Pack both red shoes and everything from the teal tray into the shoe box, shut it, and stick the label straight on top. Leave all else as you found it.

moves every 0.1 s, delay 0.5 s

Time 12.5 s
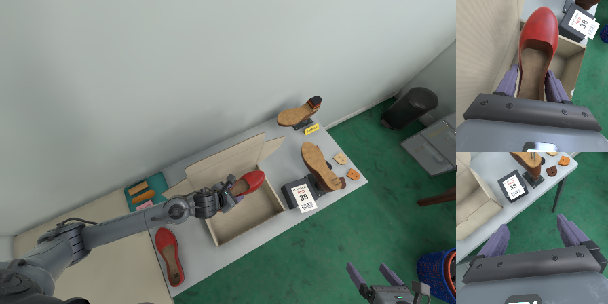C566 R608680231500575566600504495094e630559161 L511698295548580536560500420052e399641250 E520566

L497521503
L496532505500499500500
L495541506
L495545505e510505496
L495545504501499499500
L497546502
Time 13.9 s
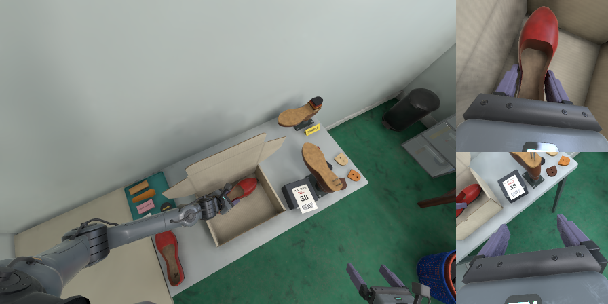C566 R608680230500575566600504495094e629560161 L508739298548580537561500421052e412646249 E520566

hold
hold
hold
hold
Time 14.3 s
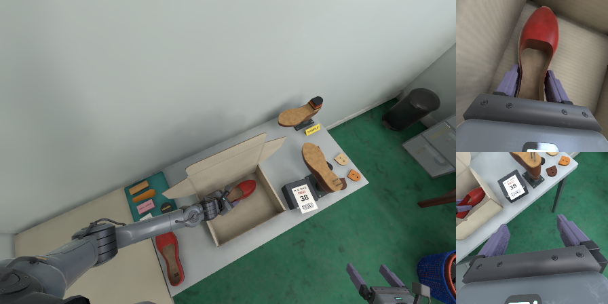C566 R607680230500575566600504495094e629560161 L508743298547580537561501421059e414647249 E520566

L500492500
L499482500e488498497
L497469499500499499500e480496495
L494459496500497499504
L482458491503490497500
L469463484505484495506
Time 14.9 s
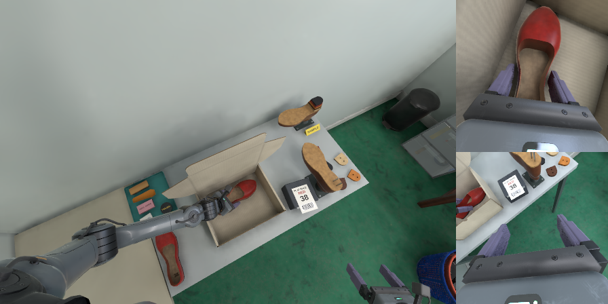C566 R608680230500575566600504495094e629560161 L508743298547580537561501421067e414647249 E520566

L460470477505481495500
L456475477506479496507e473491464
L453481476504478497500e480492462
L451488473502478499500
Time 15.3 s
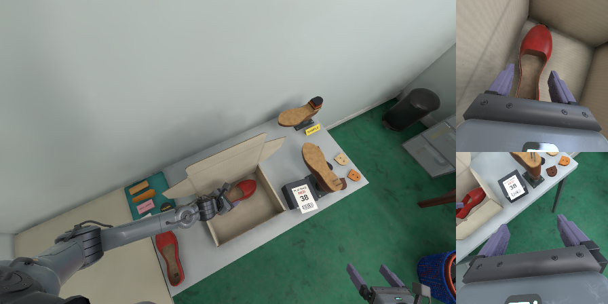C566 R608680231500575566600504495094e629559160 L504725297547578542567501425067e402644245 E520566

L450495472498478501500
L451503469495479503505
L454509465493479503500
L459514460493478502500
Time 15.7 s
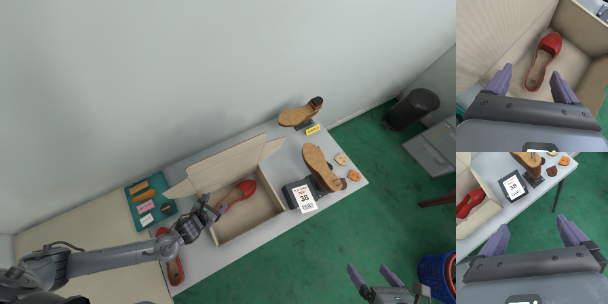C566 R608680230500575566600504495094e629559161 L485714287536572559586500449075e388639231 E520566

L466516455494478501500
L472516451496478501500
L476515449498478501500
L480515448500478501500e524496455
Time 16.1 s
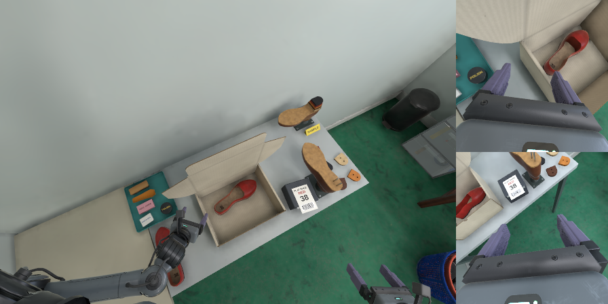C566 R607680230500575566600504495094e629559161 L464714273514577562598499478080e384635218 E520566

L483517449501479501500e532491446
L484519452501480501500e533490451
L488518466501486501500e524496472
L493514484501493501500e514501490
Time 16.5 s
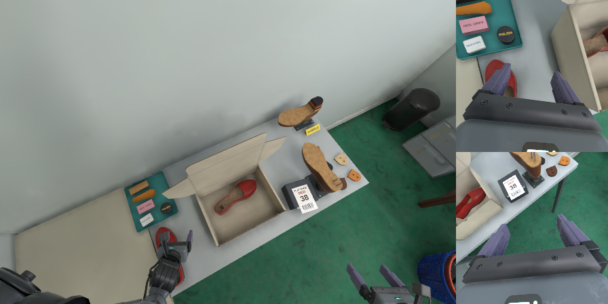C566 R608680230500575566600504495094e629559161 L451720252493581558599500512080e389634202 E520566

L497508496500497500500
hold
hold
L500500500
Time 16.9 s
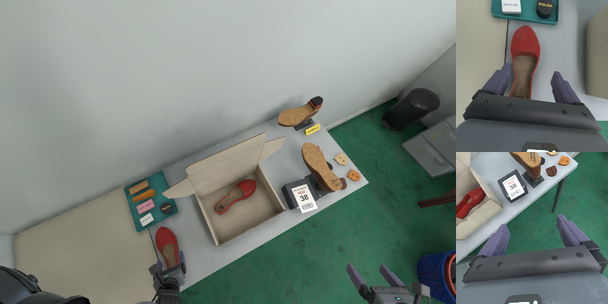C566 R608680230500575566600504495094e629559161 L444728233477580555592500539080e401631183 E520566

L500501500
L499505502
L497511505
L496518508500501500500
L496522509
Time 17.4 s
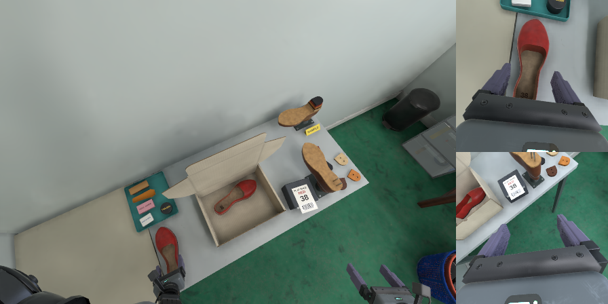C566 R608680230500575566600504495094e629559161 L443730232475580555591500541080e402632182 E520566

L497521506
L499518502500500500493
L500513500
L500508500
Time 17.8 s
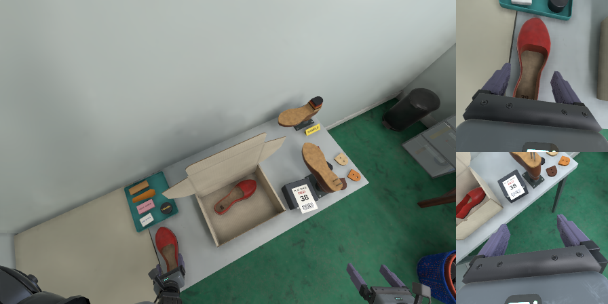C566 R608680230500575566600504495094e629559161 L442735234475580555591500541080e403634185 E520566

hold
hold
L500500499500500500493
hold
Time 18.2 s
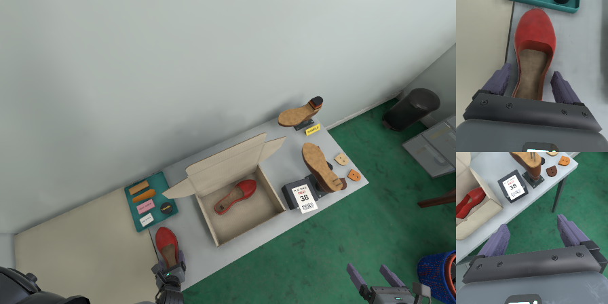C566 R608680230500575566600504495094e629559161 L441743235476580555592500540080e406636187 E520566

L500500500500500500493
hold
L500500500500500500493
hold
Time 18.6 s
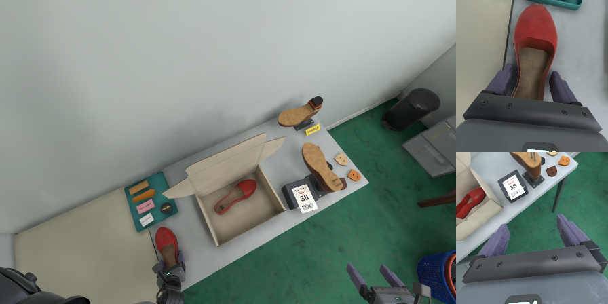C566 R607680230500575566600504495094e629559161 L441744235476580555592500540066e407637187 E520566

hold
L500500500500500500493
hold
hold
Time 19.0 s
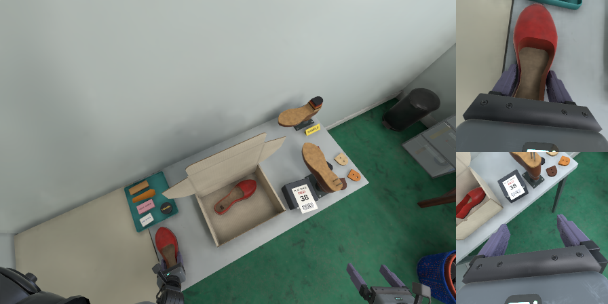C566 R608680230500575566600504495094e629559161 L441744235476580555592500540058e407637187 E520566

hold
L500500500500500500493
hold
L500499500
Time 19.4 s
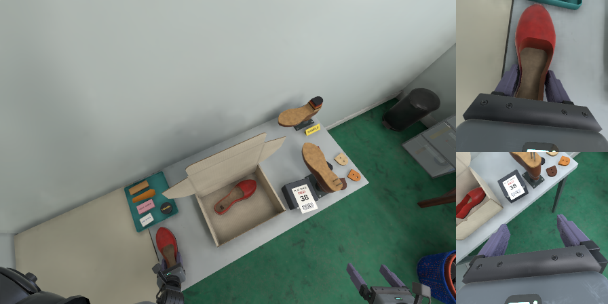C566 R608680230500575566600504495094e629559161 L441744235476580555592500540053e407637187 E520566

L500492500
L500483500
L501467502500503500500
L503454504501507501500
L509454511501513501500
L518462517501520500500
L526470524501523500500
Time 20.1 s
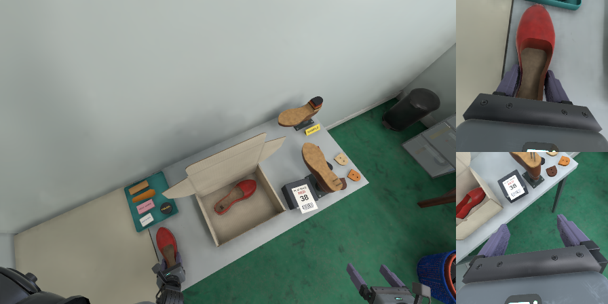C566 R608680230500575566600504495094e629559161 L441742235476580555592500540052e405635186 E520566

L531476526501523500500
L539480529501524500500
L542483531501524500500
L546486532500523499500
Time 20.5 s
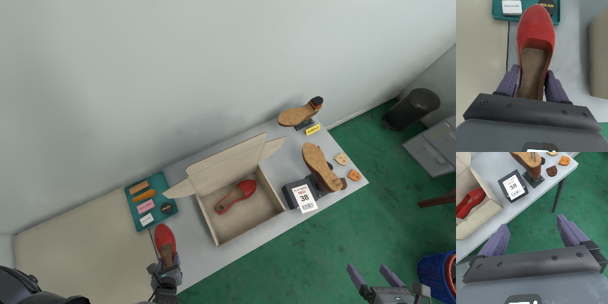C566 R608680230500575566600504495094e629559161 L444723238484580558597500525052e392629188 E520566

L548488532500523499500
L549490532500523500500e503516544
L550493531500524500500e503516561
L551497531500524499500e504512571
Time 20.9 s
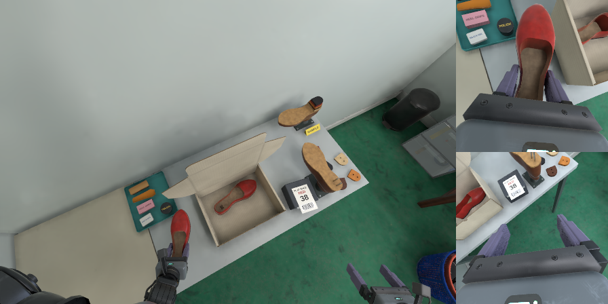C566 R607680230500575566600504495094e629559161 L460713250506580560599501488052e387632198 E520566

L550501528500523499500e508506572
L548507524500523500500e513503556
L546513520500523500500
L542523513499523499500
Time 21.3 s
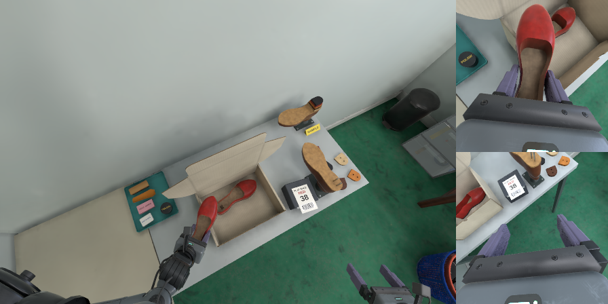C566 R607680230500575566600504495094e629559161 L481708264527580553589501454052e389639218 E520566

L538532508499521499500
L525530504499514499500
L512523500499507499500
L503513498
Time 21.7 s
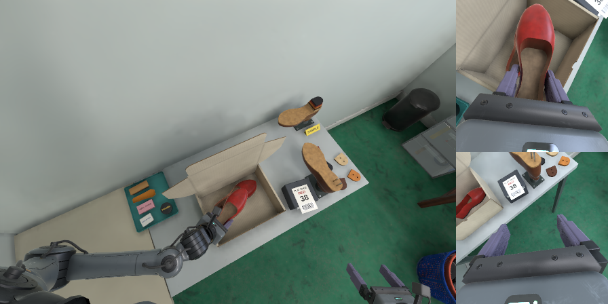C566 R608680230500575566600504495094e629560160 L504710275544580541566501425052e396642242 E520566

L500504499
hold
hold
L500508500501500500500
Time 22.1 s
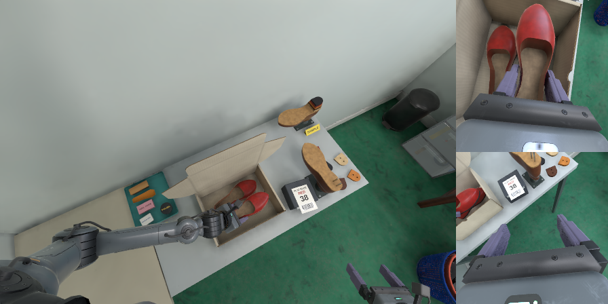C566 R608680230500575566600504495094e629560160 L517721278553580527545501411052e404644248 E520566

L500517500
L501526500
L500532501
L500529500e515506495
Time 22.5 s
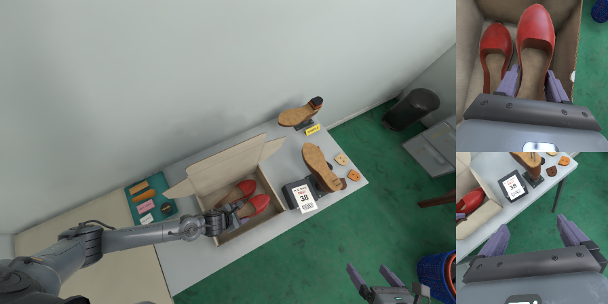C566 R607680230500575566600504495094e629560161 L518725278554580526543500410052e406645248 E520566

L500522500
L499515500
L500508501500500500515e504500504
Le501499505
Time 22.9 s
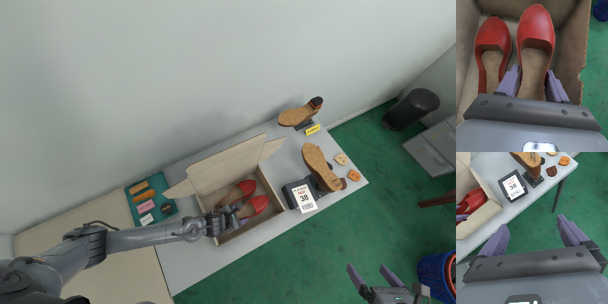C566 R607680230500575566600504495094e629560161 L518734278554580526543501410052e411646248 E520566

L500500500
hold
hold
hold
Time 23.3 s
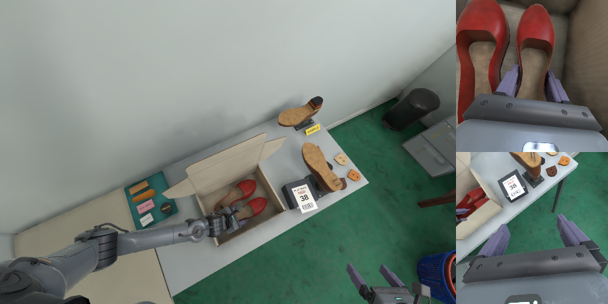C566 R608680230500575566600504495094e629559161 L518743278554580526543501410052e415648247 E520566

hold
hold
L500492500
L499482500
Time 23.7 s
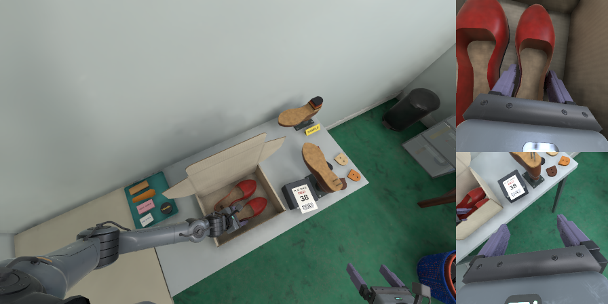C566 R608680230500575566600504495094e629559161 L518743278554580526543501410067e416647248 E520566

L496468501500498499500
L491458502501496498504
L475460504503489496500
L460467506504482493506
L452473505505479492500e462487474
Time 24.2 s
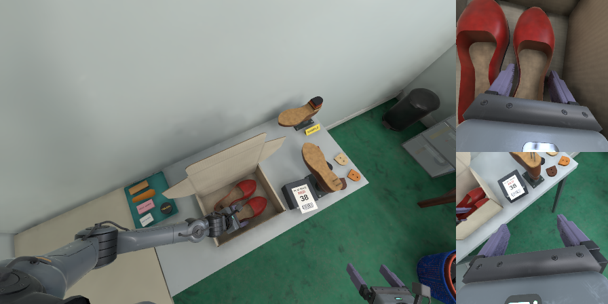C566 R608680230500575566600504495094e629559161 L518739278554580526543501410067e413647248 E520566

L451477507507478493500
L450481505508478494500
L448483503508478494505
L446486499507477495500
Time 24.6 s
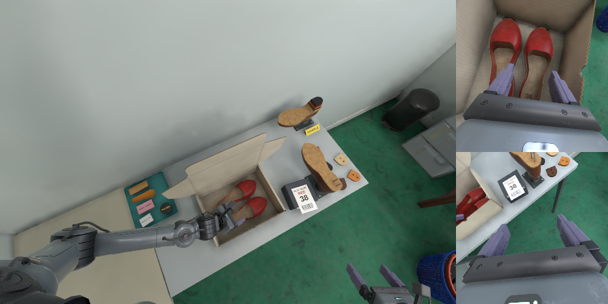C566 R608680230500575566600504495094e629559161 L510724279554577535554501416073e402644247 E520566

L444489495507476497504
L443496491506476498500
L441503489505477499504
L440511494503476500500
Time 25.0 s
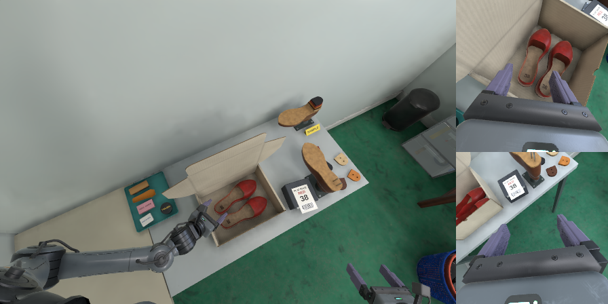C566 R608680230500575566600504495094e629560161 L488714282546567558578500438078e387638237 E520566

L441517501502476500503
L443520510502476500500
L444521517501476501500
L446520519500476501500
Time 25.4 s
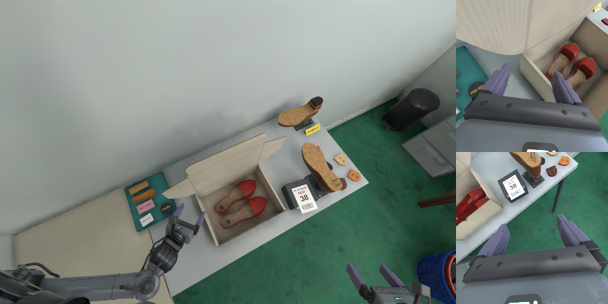C566 R608680230500575566600504495094e629560161 L464711279526559576595500468086e381634224 E520566

L446518517501476500500
L446514507500476500500
L449511497499478500500
L464511495499485500500
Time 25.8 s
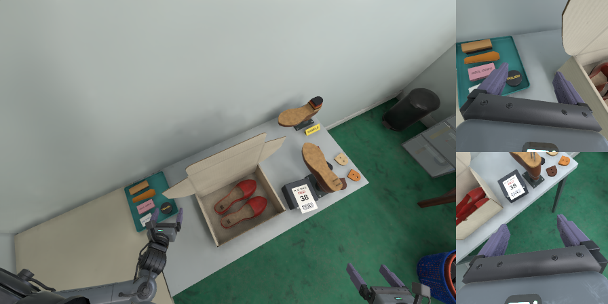C566 R607680230500575566600504495094e629560161 L435719283494557582600500508089e383634216 E520566

L481512498499493500500
L493508500
hold
hold
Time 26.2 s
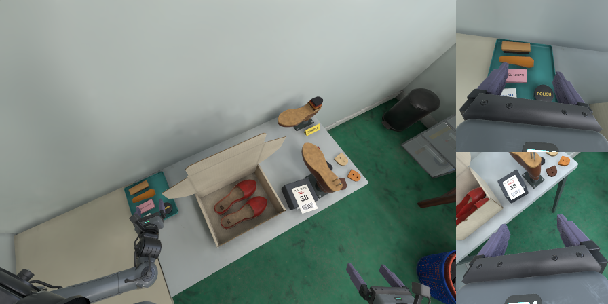C566 R608680230500575566600504495094e629560161 L412726287465557575591500542089e386636214 E520566

hold
L499505503
L497511507
L495517510
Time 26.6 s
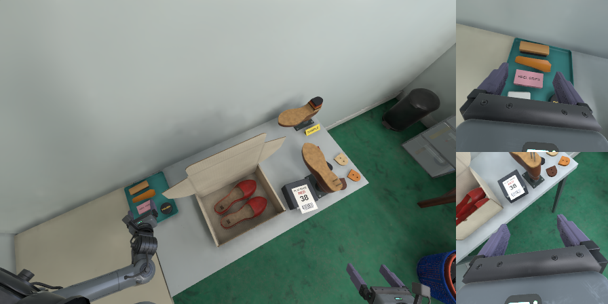C566 R607680230500575566600504495094e629560161 L406729286461557572588500548089e387637213 E520566

L493522510
L495522507500500500500
L498519503500500500497
L500513501
L500508500
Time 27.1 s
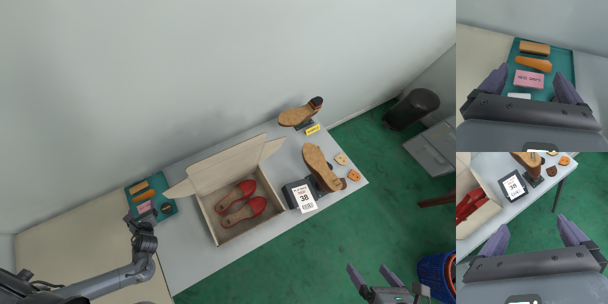C566 R607680230500575566600504495094e629560161 L406731288461557572588500548089e388638214 E520566

L500504500
L500501500500500500497
hold
L500500500500500500497
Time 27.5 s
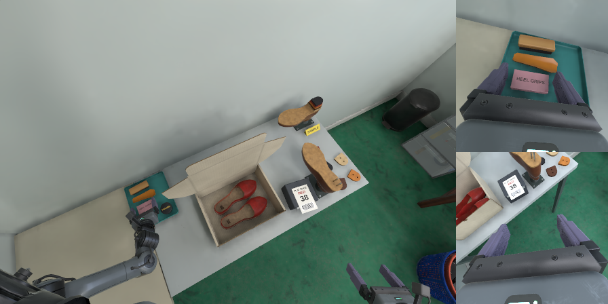C566 R608680230500575566600504495094e629560161 L404741291461557572588500548089e395642217 E520566

hold
L500500499500500500497
hold
L500500500500500500497
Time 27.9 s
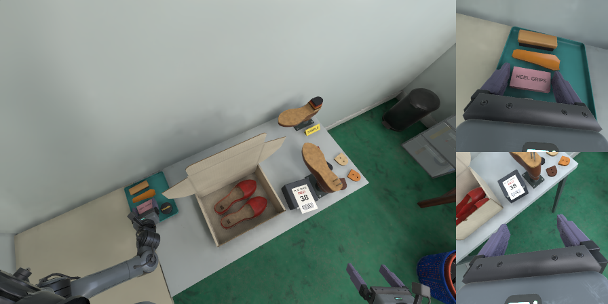C566 R608680230500575566600504495094e629560161 L404743291461557572588500548083e396642218 E520566

hold
L500500500500500500497
hold
hold
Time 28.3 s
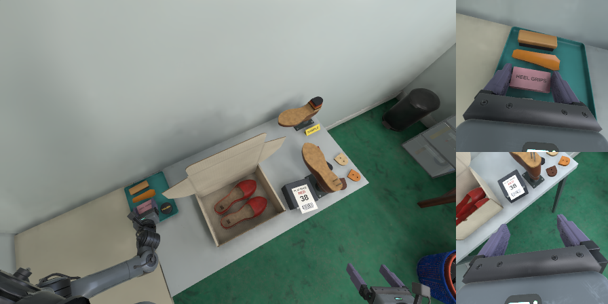C566 R608680230500575566600504495094e629560161 L404743291461557572588500548077e396642217 E520566

hold
hold
L500492500
L502482500500501500500
L512473499499505500500
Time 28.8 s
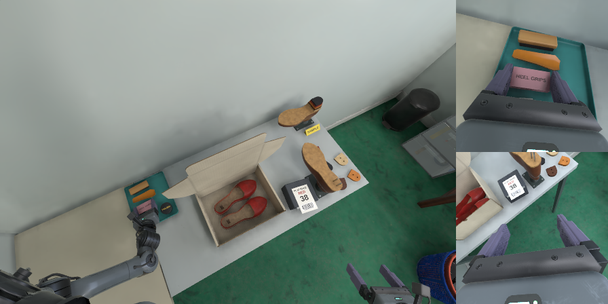C566 R608680230500575566600504495094e629560161 L404743291461557572588500548073e396642218 E520566

L525468498499509500500
L539474494500514500500
L550483490500519500500
L553483486500521500500
L550478485500522500500e487492504
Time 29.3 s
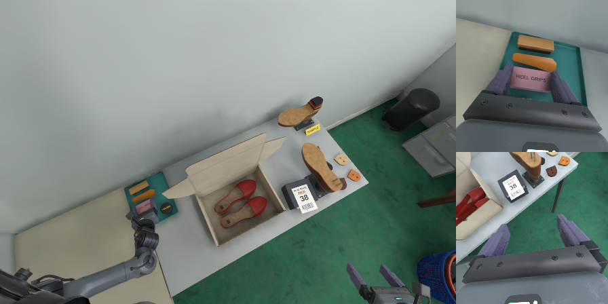C566 R607680230500575566600504495094e629560161 L406736291463558573589500545073e390639216 E520566

L548475485501522500500e486491507
L548474488501522500500
L552476492501522499500
L554478498501522499500
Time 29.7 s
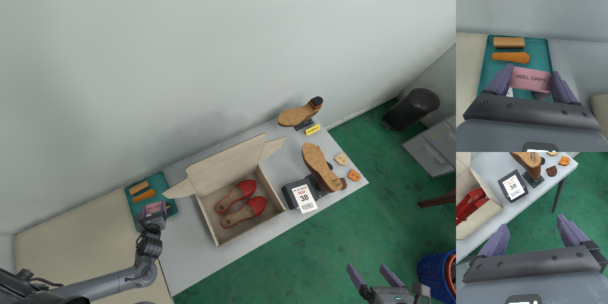C566 R608680230500575566600504495094e629560161 L426726286483558580598501520073e385636216 E520566

L554483504501522500500
L555487507500522500500
L556492509500522500500
L556495511500522499500
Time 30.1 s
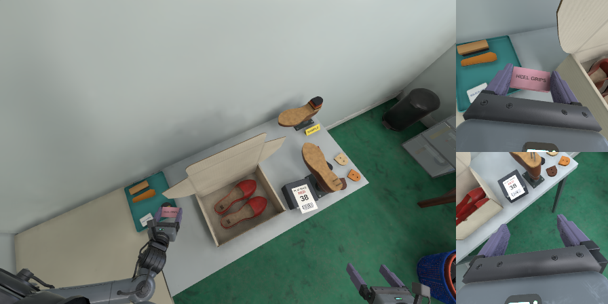C566 R607680230500575566600504495094e629560161 L448715280511558581599500486073e380633219 E520566

L556499512500522499500
L555502513500522500500
L554506513499522500500
L553511513499522500500
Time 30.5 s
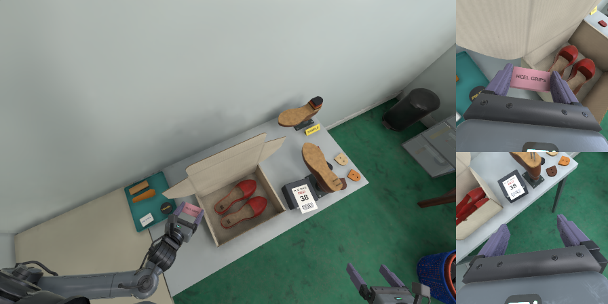C566 R607680230500575566600504495094e629560161 L473708283537557573589501454073e381634228 E520566

L551516513499522500500
L546520511499520500500
L531520508499514500500
L515518504499507500500
